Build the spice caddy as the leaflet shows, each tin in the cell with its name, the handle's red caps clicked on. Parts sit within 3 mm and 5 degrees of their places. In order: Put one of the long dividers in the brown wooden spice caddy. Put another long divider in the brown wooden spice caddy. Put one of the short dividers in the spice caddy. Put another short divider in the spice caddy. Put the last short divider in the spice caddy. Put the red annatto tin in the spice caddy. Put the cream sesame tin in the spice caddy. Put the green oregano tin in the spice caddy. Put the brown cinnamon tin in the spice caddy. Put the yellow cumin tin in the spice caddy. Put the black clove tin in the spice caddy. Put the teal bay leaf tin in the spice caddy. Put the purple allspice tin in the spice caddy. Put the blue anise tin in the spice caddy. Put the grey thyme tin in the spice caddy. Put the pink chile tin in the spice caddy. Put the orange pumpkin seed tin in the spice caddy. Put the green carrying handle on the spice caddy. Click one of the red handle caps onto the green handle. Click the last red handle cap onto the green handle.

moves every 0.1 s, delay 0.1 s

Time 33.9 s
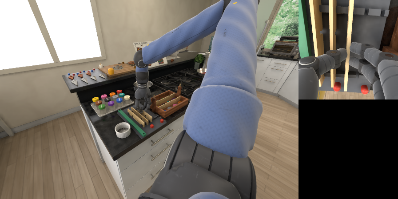C532 R491616413500600500577500564000t500488676i515511678m485511678e582475377 E441531

R503455500
R505448502
R509443506500500499500
R516443512
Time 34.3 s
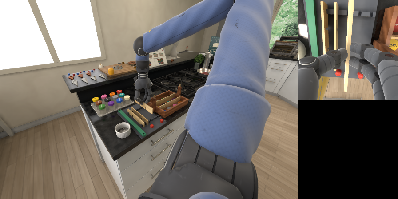C532 R492596414499600500577500564000t500488676i515511678m485511678e585465366 E441531

R527452520501500498500e510485477
R538466528e517501489
R545488533501500498500e517509497
R547508535502500497500e512510502
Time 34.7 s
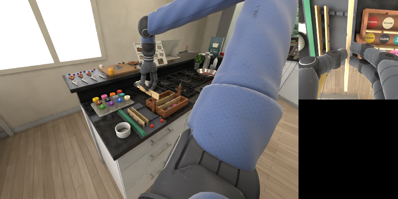C531 R506578424501600501577499564000t500488676i515511678m485511678e592462359 E441531

R543526531e508514508
R537536525502501497500
R526542517
R516542510e500515516
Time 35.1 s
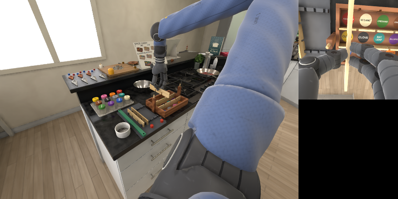C532 R523590437504600502577496563000t500488676i515511678m485511678e595468362 E441531

R509537504e497511514
R505528501
R502519499
R501511498
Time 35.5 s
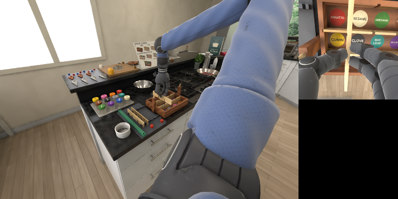C532 R526604439504600503577495563000t500488676i515511678m485511678e595472366 E441531

R500504498
hold
hold
hold
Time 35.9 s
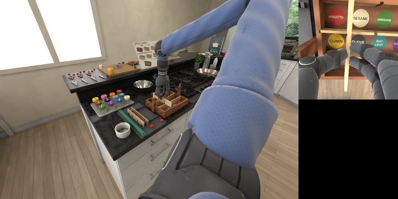C532 R526607439505600503577494563000t500488676i515511678m485511678e595473367 E441531

R500499499
hold
R500499500
hold
hold
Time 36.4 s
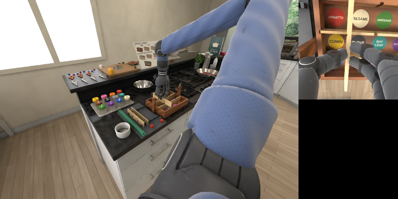C532 R526608439505600503577494563000t500488676i515511678m485511678e595473367 E441531

hold
R500500498501499499500
R500501499502499498500
R500502499
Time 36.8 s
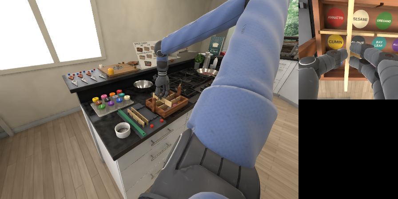C532 R526608440506600505577492564000t500488676i515511678m485511678e594473368 E441531

R500503498
R501505498
R501506498
hold
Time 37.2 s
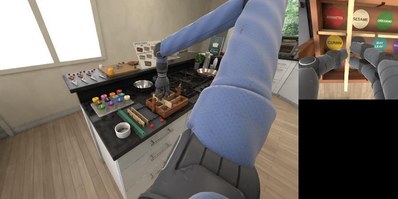C532 R526611440506600505577492564000t500488676i515511678m485511678e594474369 E441531

hold
R500498499
hold
R501499499
R501504499
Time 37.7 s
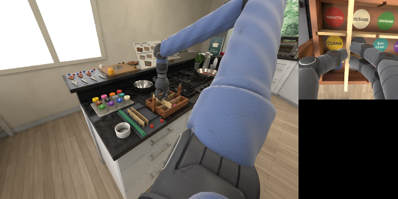C532 R526612440506600505577492564000t500488676i515511678m485511678e594475369 E441531

R500511498t500524487m500480490
R500515498
R501514499
R501510498
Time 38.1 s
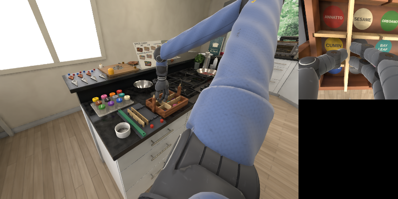C532 R526617440506600505577492564000t500488676i515511678m485510677e594477371 E441531

R500506498
hold
hold
hold
Rt500512495i500490496m500490496
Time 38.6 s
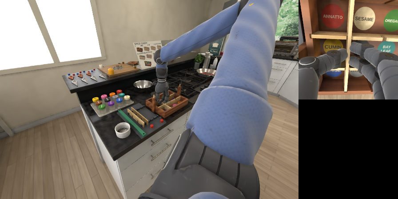C531 R526620440506600505577492564000t500488676i515511677m485510677e594479373 E441531

R500498499t500499500i500499500m500499500
Rt500499500i500501500m500501500
R500497499t500498500i500503500m500503500
R500491499t500497500i500504500m500504500
R500482498
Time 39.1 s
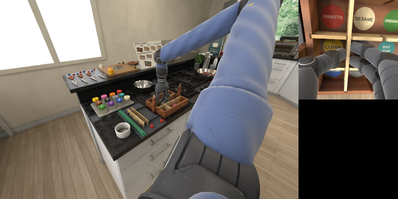C532 R526619440506600505576492564005t500485676i515513678m485513678e594478372 E441531

R500472498
R499463497t500499500i500502500m500502500
R498454496t500499500
R494447493t500499500
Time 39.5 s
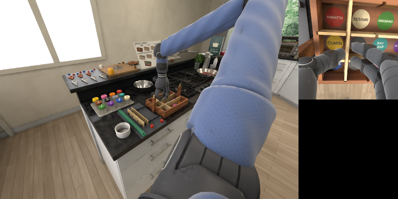C532 R526606439506600505577492564010t500483676i515516678m485516678e593470365 E441531

R485445488499500501500t500499500
R476449481
R465469472498500501500
R456492465498500502500
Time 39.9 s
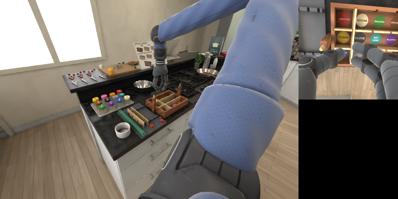C531 R518584433505600505577493564012t500482676i515517678m485517678e590461358 E441531

R453512463497500502500
R454524463497500503500
R457532465
R462536468498500503500
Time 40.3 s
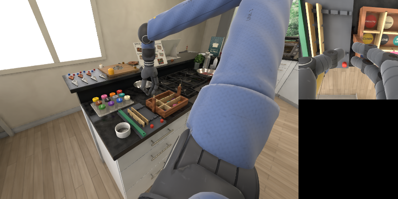C531 R500589420503600502577496564012t500482676i515517678m485517678e587463364 E441531

R469538473498500503500
R477538480
R487535487499500502500
R493529492
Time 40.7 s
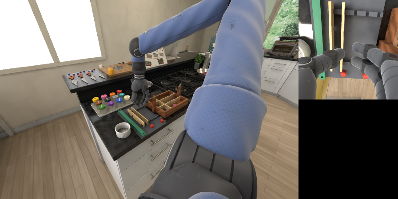C531 R486607409501600501577499564012t500482676i515517678m485517678e579474378 E441531

R497519496
R499510497
R500504498
hold
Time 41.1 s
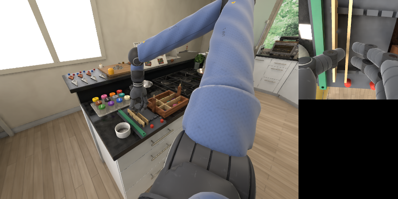C532 R484615408500600500577500564012t500482676i515517678m485517678e578478381 E441531

hold
hold
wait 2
R501498498
hold
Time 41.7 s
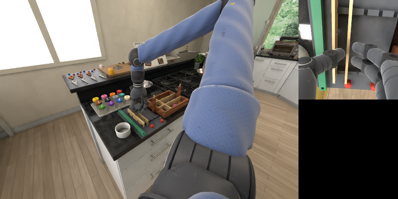C532 R485615408500600500577500564012t500482676i515517678m485517678e579478381 E441531

hold
hold
R501509499
R501518499
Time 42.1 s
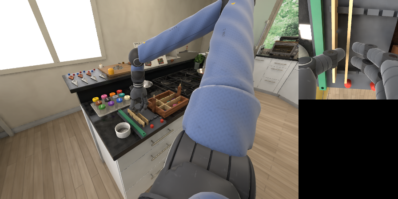C531 R485617408500600500577500564012t500482676i515517678m485517678e579479382 E441531

R501514500
hold
hold
hold
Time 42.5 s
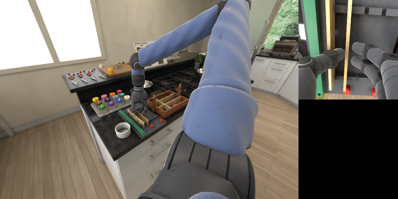C532 R485621408500600500577500564012t500482676i515517678m485517678e578481383 E441531

R500498498
hold
Rt500504500i500495500m500495500
R499499498
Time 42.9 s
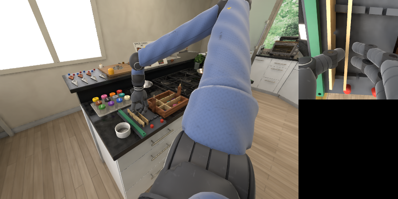C532 R485621408500600500577500564012t500482676i515517678m485517678e578481383 E441531

Rt500504500i500495500m500495500
Rt500504500i500495500m500495500
R500498498t500499500i500495500m500495500
Rt500505498i500496498m500496498
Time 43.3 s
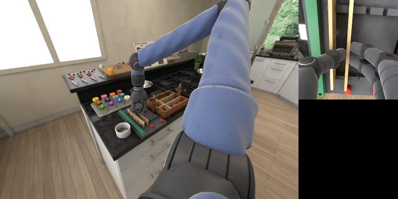C532 R485621408500600500577500564003t500486677i515512679m485511679e578481384 E441531

R500494498t500515493i500490495m500490495
R500487499t500525487i500484491m500484491
R501477499t500526486i500482491m500482491
R501468499500500499500i500481491m500481491
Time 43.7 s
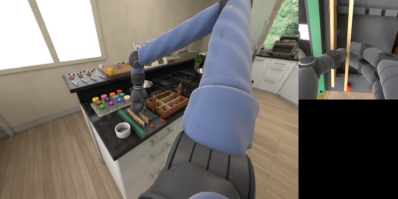C532 R485616408500600500577500564000t500488676i515510677m485510677e579478381 E441531

R503459501500501499500
R506452504500502500500
R511448508499511500500
R519448514499526500500
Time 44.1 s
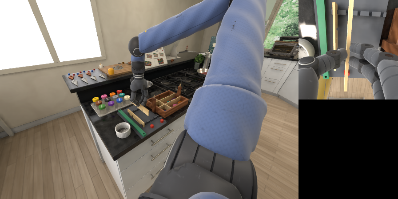C531 R487596410500600500581500558000t500488675i515510677m485510677e583469372 E441531

R525456519499537500500
R529466522499541500500
R530477524499542499500
R530485524499542499500
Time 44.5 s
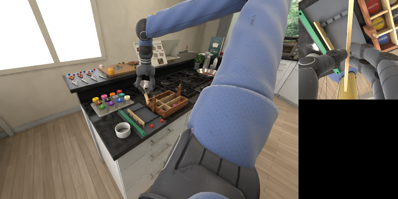C531 R497582418498600499599502511000t500488675i515510677m485510677e591468365 E441531

R530491523499542499500
R530495522499542499500e507501495
R529496521499542499500e501492491
R528495521499542499500e503498495
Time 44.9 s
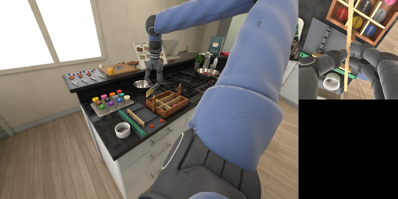C532 R510579428498600498586501450000t500488675i515510677m485510677e596469362 E441531

R529496521499541499500e508509502
R529497521499541499500e505504500
R529496521499541499500e499495497
R529495521499541499500
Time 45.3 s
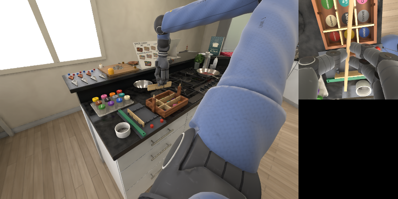C532 R523578438497600497540498408000t500488675i515510677m485510677e599469359 E441531

R529496522499542499500e502505503
R531499523498542499500e496499502
R532503524498541499500e498504506
R533509524498541499500e504515511
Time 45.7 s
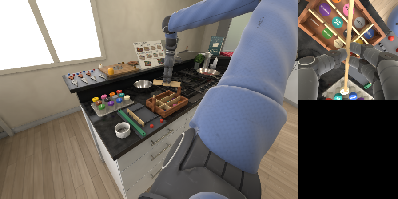C531 R537578450496600496470495405000t500488675i515510677m485510677e599469359 E441531

R533521523498540499500e501515513
R530534521499538498500e503521516
R522541515499529498500e508529519
R513542509500514499500e509530518
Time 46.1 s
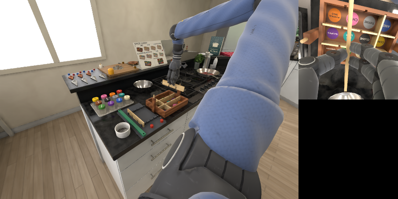C532 R550591459495600495425493434000t500488675i515510677m485510677e602478365 E441531

R507537504e507524515
R503529500e504519512
R501519499e502514509
R500512498501500500500e501511507
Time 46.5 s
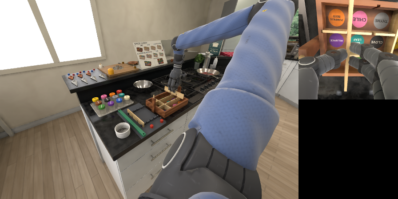C532 R552605460496600495423494436000t500488675i515510677m485510677e604485369 E441531

R500505498
hold
hold
hold
R498501499500500499500
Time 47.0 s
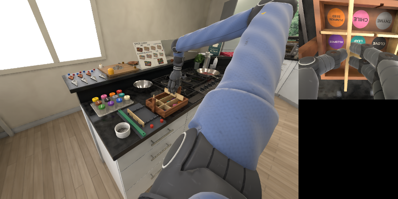C532 R552607460496600496423494436000t500488675i515510677m485510677e605486369 E441531

R496504499500500498500
R497504499
R499503498
R500504498
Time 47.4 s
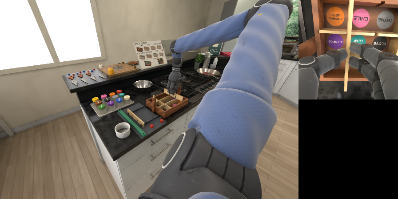C532 R551609460498600496423496436000t500488675i515510677m485510677e604487370 E441531

R501505498
R500503498
hold
R500499499
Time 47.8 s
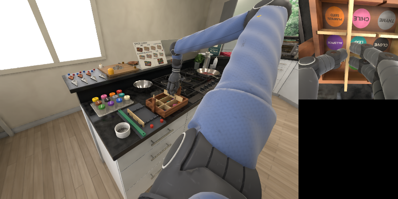C532 R551611460498600496423495436000t500488675i515510677m485510677e604488371 E441531

hold
hold
R501505498
R501511498
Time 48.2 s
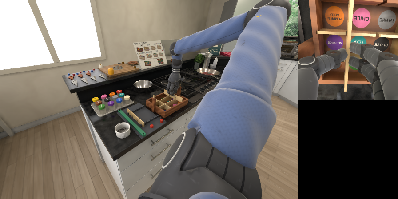C532 R551613460498600496423495436000t500488675i515510677m485510677e604488372 E441531

R500515499
R500515499
R500511498
R500506498
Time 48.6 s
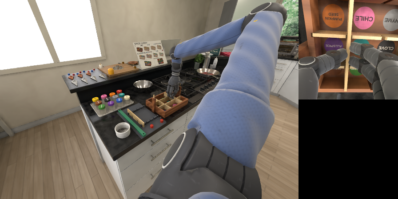C532 R551619460498600496423495436000t500488675i515510677m485510677e604492373 E441531

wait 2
Rt500512495i500490496m500490496
R501499498t500501500i500499500m500499500
Rt500499500i500501500m500501500
R500498499t500498500i500503500m500503500
R500491499t500497499i500503499m500503499
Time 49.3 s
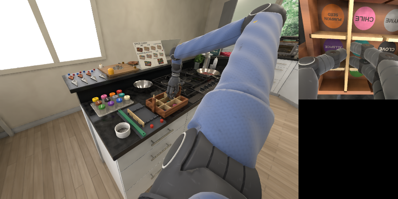C532 R551620460498600496423496436003t500486676i515512678m485512678e604492374 E441531

R500482498
R499472497i500502500m500502500
R497464496t500499501i500503501m500503501
R492455492t500499501
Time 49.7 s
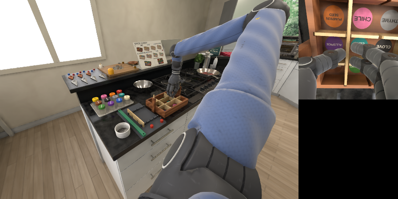C532 R550611460498600496423496436009t500483675i515514677m485514677e604487370 E441531

R485452486t500499501
R474455477500500499500
R464463469
R457475465t500499500
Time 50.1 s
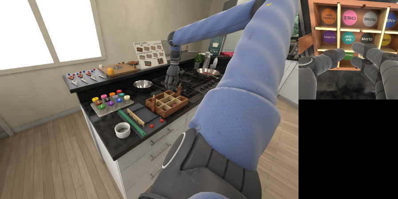C532 R542592453499600497423497437011t500482676i515516678m485516678e602477364 E441531

R454485462500500500500
R452491460e487485497
R451494459e482480497
R450494457500499501500e485490503
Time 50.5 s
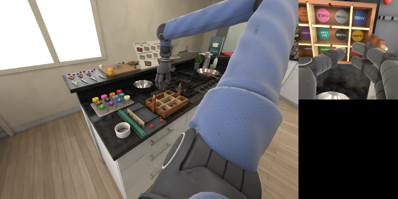C532 R522586437500600498423499436012t500481676i515516678m485516678e597470362 E441531

R451495458e489500508
R452496459500500501500
R452499459
R452506460
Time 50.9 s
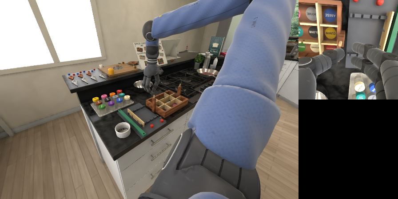C531 R503584423500600500423500436012t500481676i515516678m485516678e593469365 E441531

R454515462500500501500
R461529467e476512525
R470541474
R481545483499500501500
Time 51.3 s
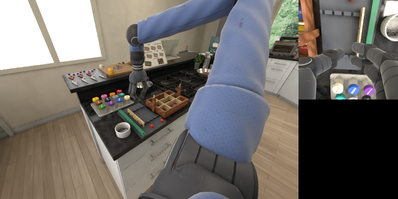C531 R483594406501600501423501436012t500481676i515516678m485516678e580472376 E441531

R490542490
R496535493e500532523
R498525496e504529519
R499516497
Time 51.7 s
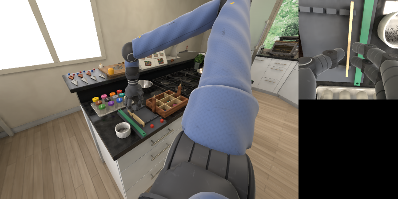C532 R479611402501600500423500436012t500481676i515516678m485516678e577482385 E441531

R500509498
R500503498
hold
hold
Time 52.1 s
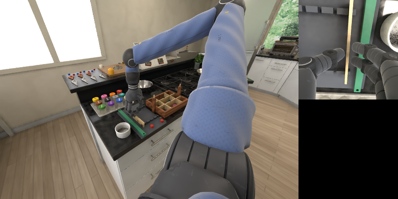C532 R478615402500600500423500436012t500481676i515516678m485516678e577484386 E441531

hold
R499496498
R497493498
R498494498
